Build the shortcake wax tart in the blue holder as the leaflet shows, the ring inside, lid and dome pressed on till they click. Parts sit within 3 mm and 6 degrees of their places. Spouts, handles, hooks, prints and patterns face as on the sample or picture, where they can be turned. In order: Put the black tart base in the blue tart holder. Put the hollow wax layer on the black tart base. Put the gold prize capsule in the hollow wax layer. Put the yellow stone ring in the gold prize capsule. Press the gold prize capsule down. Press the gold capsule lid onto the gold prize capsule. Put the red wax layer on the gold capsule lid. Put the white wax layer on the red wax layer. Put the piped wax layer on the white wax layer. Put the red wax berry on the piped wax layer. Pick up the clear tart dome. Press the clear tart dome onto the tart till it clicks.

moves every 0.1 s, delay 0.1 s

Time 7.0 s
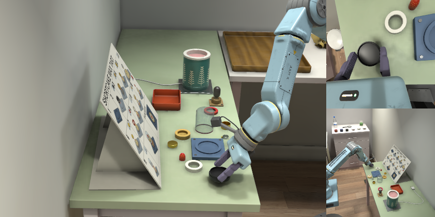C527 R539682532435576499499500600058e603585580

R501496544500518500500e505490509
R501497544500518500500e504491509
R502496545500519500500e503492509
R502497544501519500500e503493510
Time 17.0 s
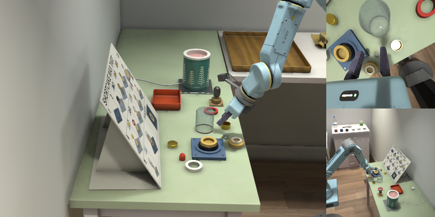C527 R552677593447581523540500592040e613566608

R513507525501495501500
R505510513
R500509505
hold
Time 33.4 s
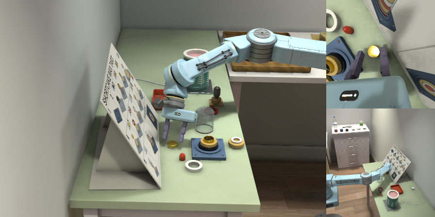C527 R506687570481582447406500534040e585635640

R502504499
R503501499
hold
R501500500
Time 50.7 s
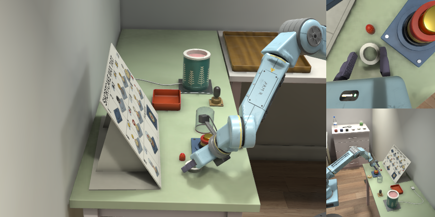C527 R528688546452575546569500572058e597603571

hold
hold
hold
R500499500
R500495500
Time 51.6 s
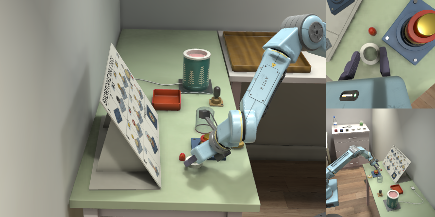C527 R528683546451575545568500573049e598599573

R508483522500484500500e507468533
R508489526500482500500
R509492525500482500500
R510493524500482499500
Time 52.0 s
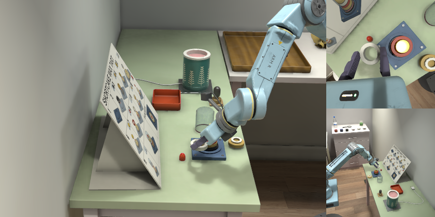C527 R531675555442575533550500587049e601585586

R510493525500482499500
R509495525500482500500
R509498522499483500500
R506504514499489499500
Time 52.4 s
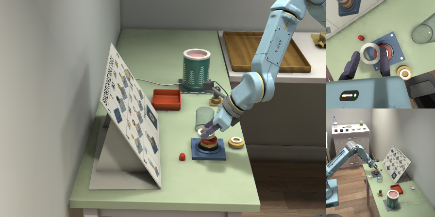C527 R535672566436575516524500597049e606575600

R503509506500496500500
R500508501500499500500e495505505
hold
hold
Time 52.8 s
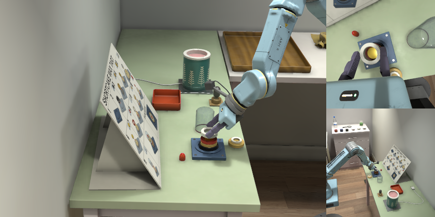C527 R537674570435575509514500599049e605575605

hold
R500500500
R500502500
R500504500
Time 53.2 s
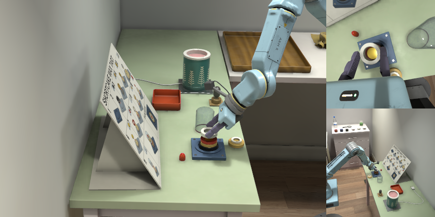C527 R537674570435575509514500599049e605575606

R500505501
R500505501
R500506501
R500505500
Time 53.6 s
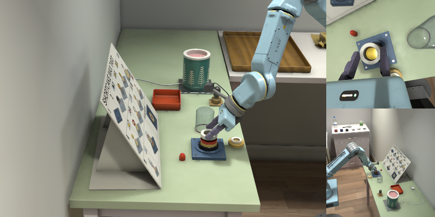C527 R536676570435575509514500599049e604576606

R500503500
hold
hold
R500501500500500500509
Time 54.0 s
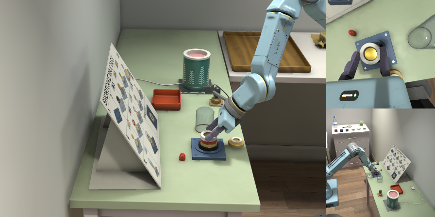C527 R536677570435575509514500599049e603577605

hold
hold
hold
R500499501
R500498503
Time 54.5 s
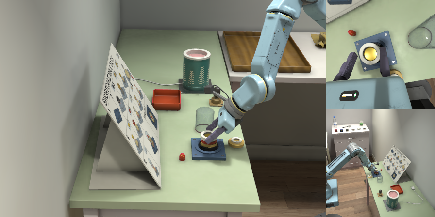C527 R536678570435575509514500599058e603577605

R501494503
R501490502
R508488503500500499500
R520489507500500498500
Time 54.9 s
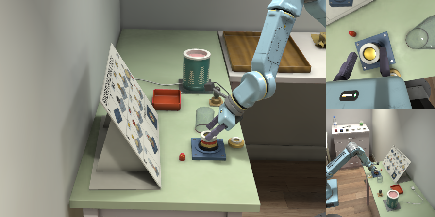C527 R537676571435575509514500599058e605575606

R533493510500500497500
R544499513499500496500e518482511
R544507514499500495500
R537514513499500496500
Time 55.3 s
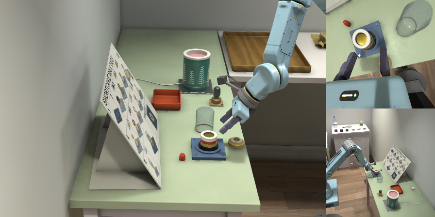C527 R550672576438578509514500599058e612567609

R524517509500500497500
R510515505
R502511501
R500505500
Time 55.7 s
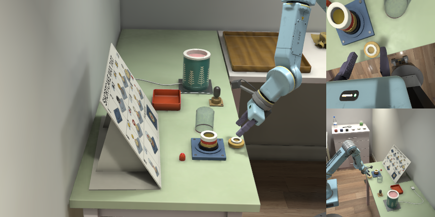C527 R561678580441580508513500599058e612567612

hold
hold
R497504499
R496508498
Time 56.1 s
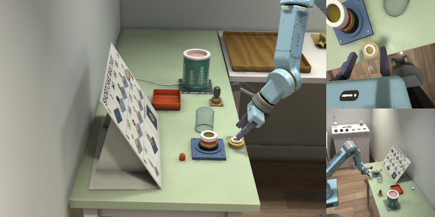C527 R561680580441581508514500599058e611568612

R496513498
R497516498
R497515499
R498511499
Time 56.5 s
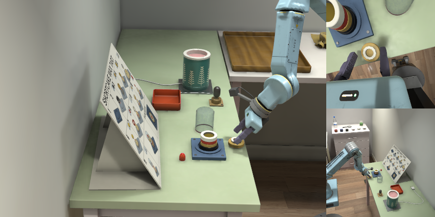C527 R559685580441581508514500599058e607573611

R500505498
R500501496
hold
hold
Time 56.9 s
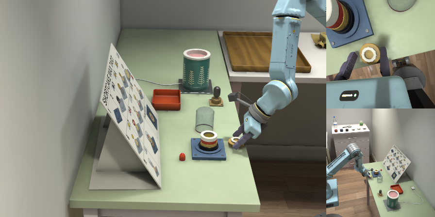C527 R559688578441581508513500599058e604575610

R500500500500500500489
hold
hold
hold
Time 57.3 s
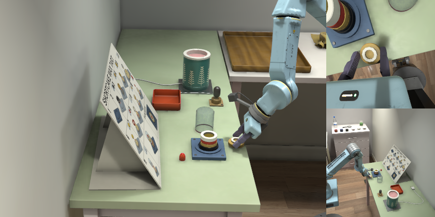C527 R559688578441580508513500599050e604575610

hold
R500496500
R500490500
R499480500
R497472499500501500500e518480501
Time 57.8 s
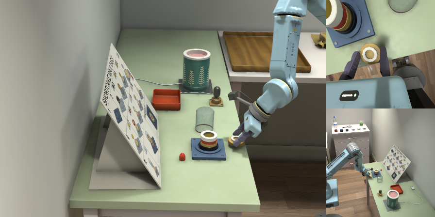C527 R559686578441580508513500599049e606574610

R488467496500504500500
R478468493500507500500
R467476488500509500500
R462487486500511500500
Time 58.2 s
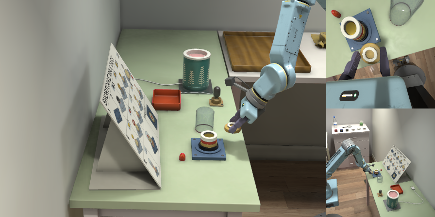C527 R555674577442580511518500598049e613566608

R465498488500510500500e484517488
R473503490500508500500e483519492
R484507495500505500500
R494508497
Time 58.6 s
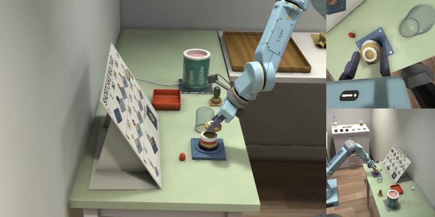C527 R539670571444581520533500594049e608572602

R499505500
R500502501
hold
hold
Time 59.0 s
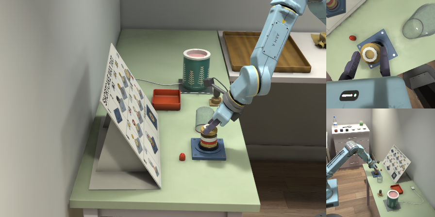C527 R538672570445581521535500594049e606574601

hold
R500502500
R500504499
R500505499
R500504500
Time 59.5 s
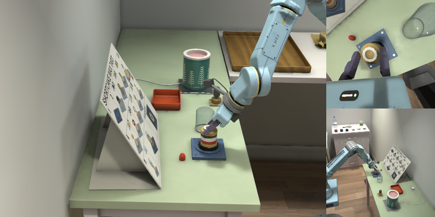C527 R538673570445581521535500594049e606574601

R500504500
R500504500
hold
R500500500
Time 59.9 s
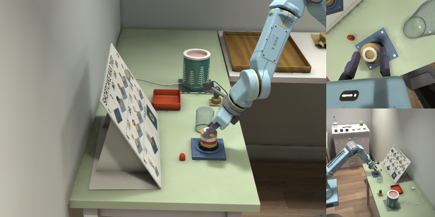C527 R538675570444581521535500594049e605575600

hold
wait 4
R500500500500500500510
hold
hold
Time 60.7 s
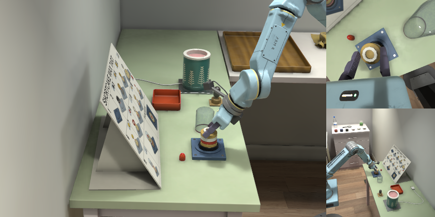C527 R538675570445581521535500594049e605575600

hold
R500499501
R501498503
R502496503
